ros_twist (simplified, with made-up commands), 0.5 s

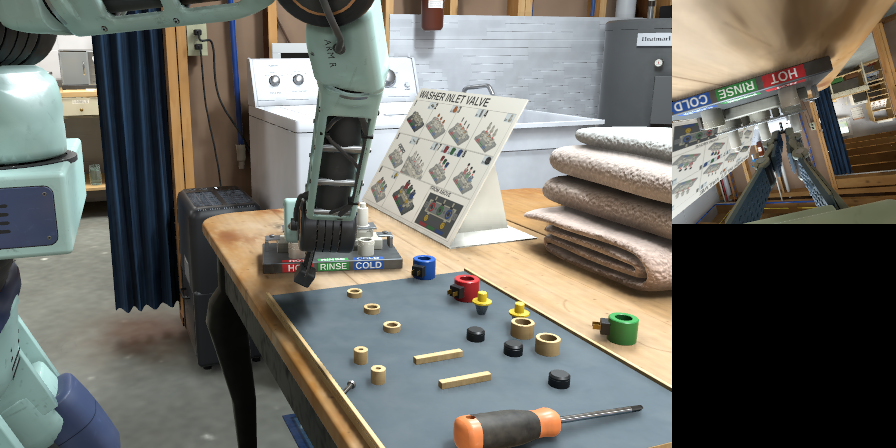R 435 272 852, 18 97 -18, -98 19 1, 8. Camera 160 -765 1112, 28 93 -25, 96 -29 0

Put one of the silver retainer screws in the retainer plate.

twist: {linear: {x: 0.005, y: 0.007, z: 0.000}, angular: {x: 0.02, y: -0.01, z: 0.00}}
gripper: {position: 0.007}
